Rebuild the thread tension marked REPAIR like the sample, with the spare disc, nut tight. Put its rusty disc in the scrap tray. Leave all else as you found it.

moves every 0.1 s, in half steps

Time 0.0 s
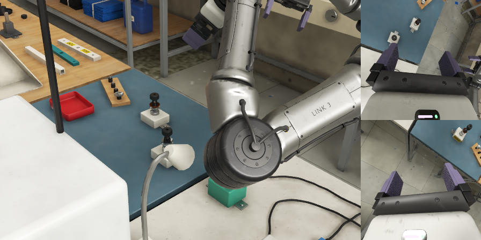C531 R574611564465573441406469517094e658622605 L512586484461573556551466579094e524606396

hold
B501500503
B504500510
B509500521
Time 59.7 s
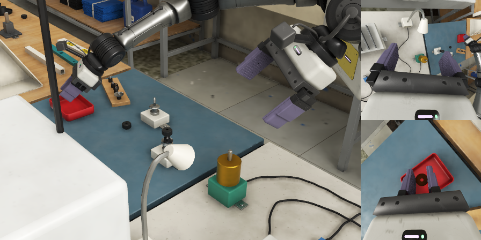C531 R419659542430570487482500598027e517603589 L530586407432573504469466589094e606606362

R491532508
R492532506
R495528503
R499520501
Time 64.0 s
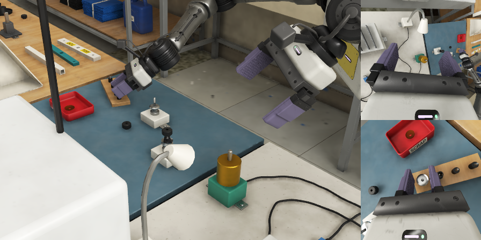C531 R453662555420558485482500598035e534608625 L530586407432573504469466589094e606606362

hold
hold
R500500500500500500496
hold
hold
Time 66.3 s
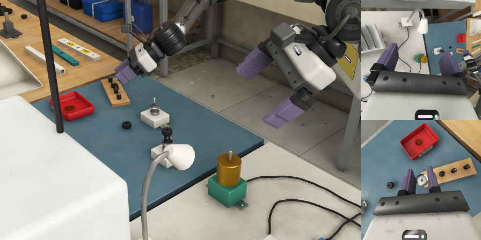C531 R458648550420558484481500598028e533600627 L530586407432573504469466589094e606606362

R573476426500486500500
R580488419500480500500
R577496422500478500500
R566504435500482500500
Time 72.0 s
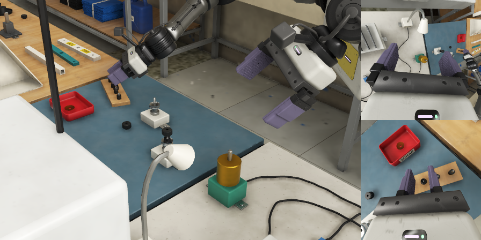C531 R449657565419557489486500599031e536603629 L530586407432573504469466589094e607606362

R501522501
R501516501
R500510500
hold
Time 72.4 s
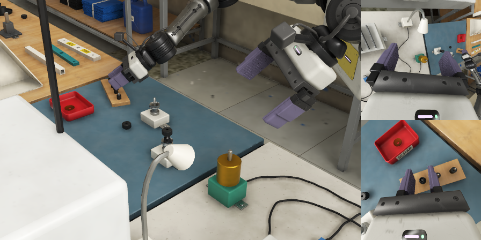C531 R449660565419557489486500599031e536605629 L530586407432573504469466589094e607606362

R500502500
R500502500500500500497
hold
R500500500
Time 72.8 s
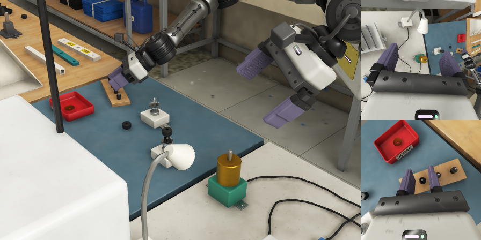C531 R449661565419557489486500599031e536606629 L530586407432573504469466589094e607606362

hold
R500500500500500500497
R500500500500500500497
hold
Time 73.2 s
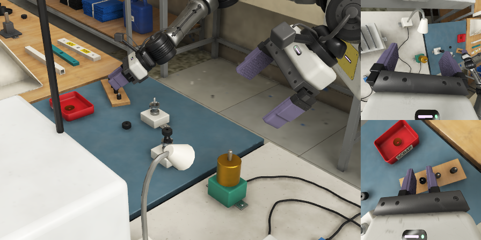C531 R449661565419557489486500599025e536606629 L530586407432573504469466589094e607606362

R500500500500500500497
hold
R500500500500500500497
hold
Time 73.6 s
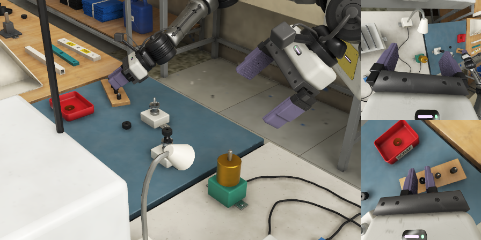C531 R449661565419557489486500599019e536606629 L530586407432573504469466589094e607606362

R500500500500500500497
hold
R500500500500500500497
hold
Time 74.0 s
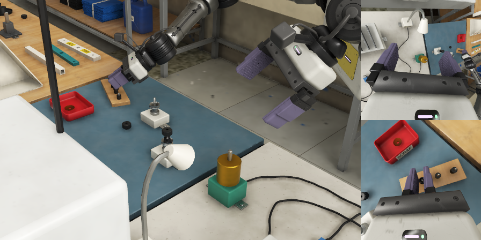C531 R449661565419557489486500599014e536606629 L530586407432573504469466589094e607606362

R500500500500500500497
hold
R500500500500500500497
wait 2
R500496500
R500490500
R500478500
R500466500
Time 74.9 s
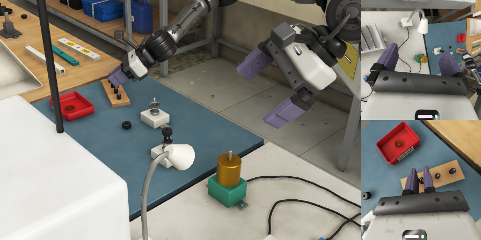C531 R449658565419557489486500599014e536605629 L530586407432573504469466589094e607606362

R504454496
R509448490
R522448472
R537454455499498499500
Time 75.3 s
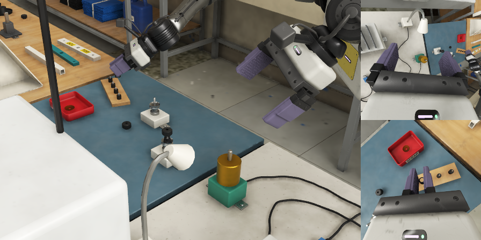C531 R452649563419557489486500599014e536600631 L530586407432573504469466589094e607606362

R553464434499494499500
R563474423501490499500
R571486414501486499500e482492478
R573492412500482500500
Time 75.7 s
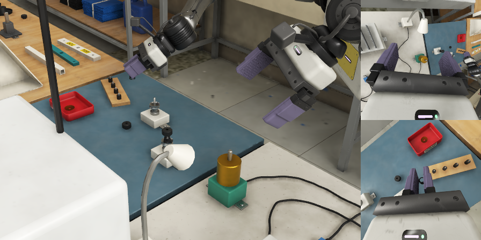C531 R466643546420558483479500598014e534598628 L530586407432573504469466589094e607606362

R571498411500478500500
R567502418500478500500
R555506431500482500500
R542508449499486501500
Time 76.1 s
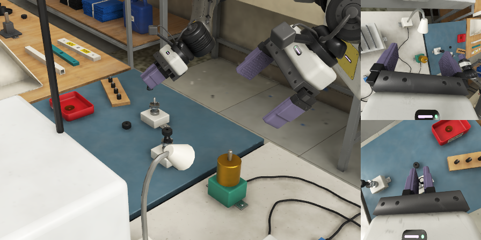C531 R479643530423558472465500594014e530599622 L530586407432573504469466589094e606606362

R524512470
R511514488499496499500
R503512497
R500508500
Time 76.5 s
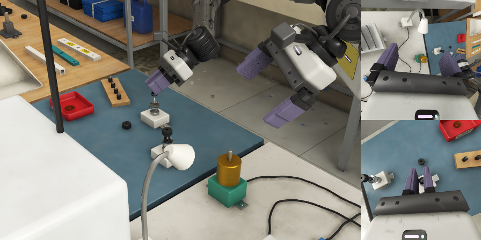C531 R481645527424557469463501593014e529601620 L530586407432573504469466589094e606606362

hold
hold
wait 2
R499502501
R499504501
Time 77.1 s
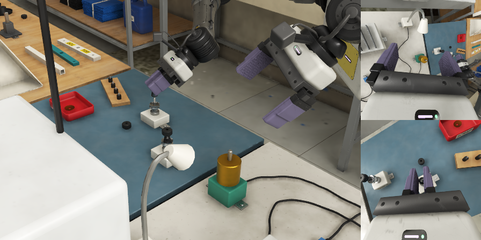C531 R481646527424557469463501593014e529602620 L530586407432573504469466589094e606606362

R500508500
R500510500
R501514499
R500518500
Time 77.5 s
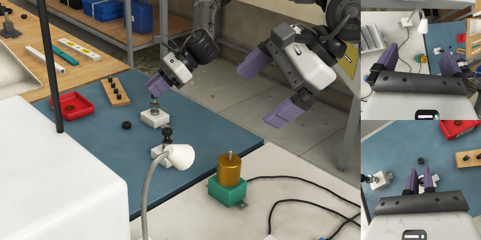C531 R481648527424557469463501593014e529603620 L530586407432573504469466589094e606606362

R500522500
R500522500
R500518500
R500512500
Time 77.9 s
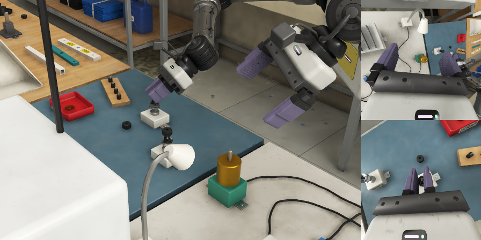C531 R481652527424557469463501593014e530606620 L530586407432573504469466589094e606606362

R500508500500500500518
hold
hold
hold
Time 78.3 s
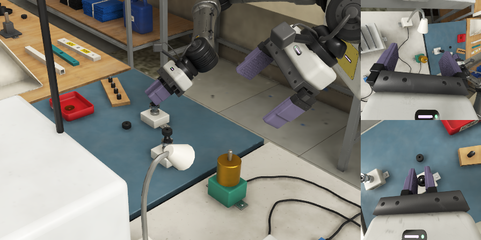C531 R481653527424557469463501593023e530606620 L530586407432573504469466589094e606606362

hold
hold
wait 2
R500494500
R500488500
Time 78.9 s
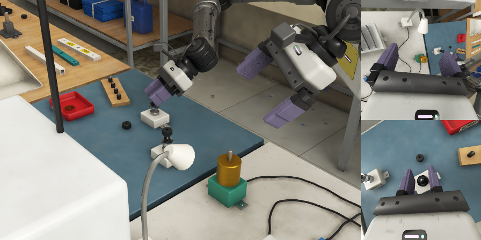C531 R481653527424557469463501593032e530606620 L530586407432573504469466589094e606606362

R496480499503500497500
R490476496508498491508
R478476489514496478500
R466482484521494468500
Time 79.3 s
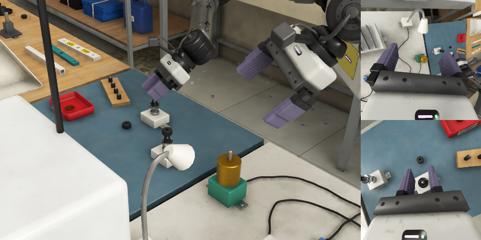C531 R479649527429564472462498592035e527600618 L530586407432573504469466589094e606606362

R458494478529490456500
R453506477531488447500
R452514476532488440500
R456520477532486440500
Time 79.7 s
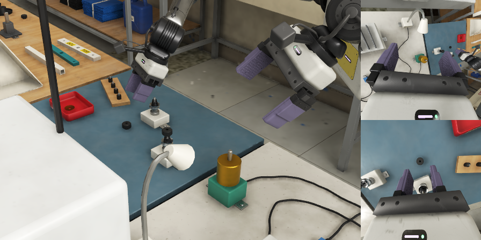C531 R471649523453586481455494589040e519587603 L530586407432573504469466589094e606606362

R468532479526486443500
R479542487521486449500
R494552495517490459500
R500550500514492472500
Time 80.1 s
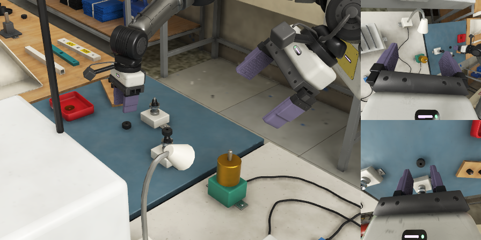C531 R464657519493600497444499583040e515591584 L530586407432573504469466589094e607606362

R501540501508496485500
R499526501502498494500
R499514501
hold
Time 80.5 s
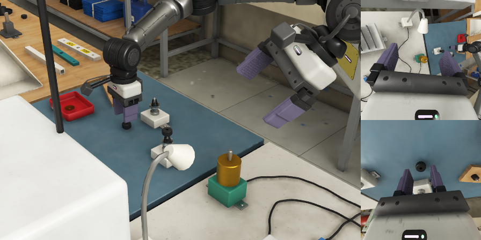C531 R464663519500600500442500582040e515596580 L530586407432573504469466589094e606606362

R500502500
hold
hold
R500502500
R500506500
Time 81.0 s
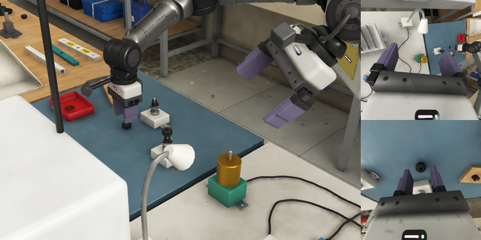C531 R464664519500600500442500582040e515596580 L530586407432573504469466589094e606606362

R500512500
R500518500
R500522500
R500526500
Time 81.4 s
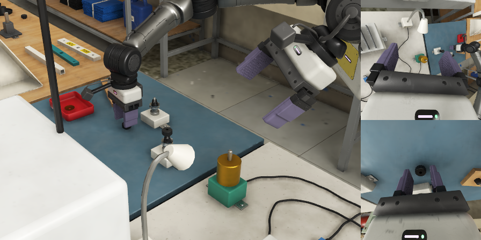C531 R464667519500600500442500582040e515598579 L530586407432573504469466589094e606606362

R500526500
R500522500
R500514500
R500508500
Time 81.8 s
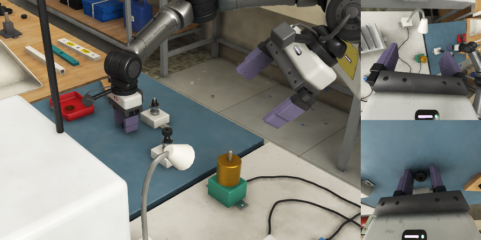C531 R464671519500600500442500582040e515601578 L530586407432573504469466589094e606606362

R500504500
hold
R500500500500500500494
hold
hold
